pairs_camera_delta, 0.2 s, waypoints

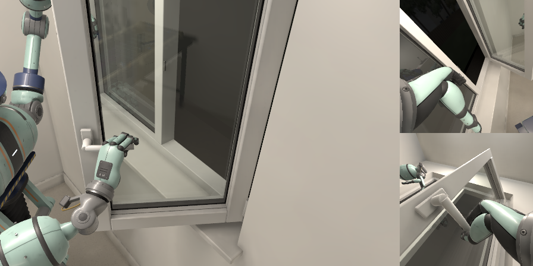R -194 32 874, 32 -32 89, 10 -92 -37, 5, tips 15 37 124, 21 57 125, 4 57 125, -13 59 122. L -427 -344 1152, -8 79 60, -100 -9 -2, 96, tips 15 12 123, 21 -106 124, 4 -106 125, -13 -107 122. Camera 2034, 8 -79 -60

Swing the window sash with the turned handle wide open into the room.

R: position x=+10 y=+25 z=-34 rotation rx=+6.3 ry=-1.0 rz=-2.8 grip=-5 thumb thumb_x=+3 thumb_y=+9 thumb_z=-3 index index_x=+1 index_y=+0 index_z=+0 middle middle_x=+0 middle_y=-1 middle_z=-1 ring ring_x=+1 ring_y=-6 ring_z=-3 | L: position x=-2 y=+0 z=-1 rotation rx=+0.0 ry=+0.0 rz=+0.0
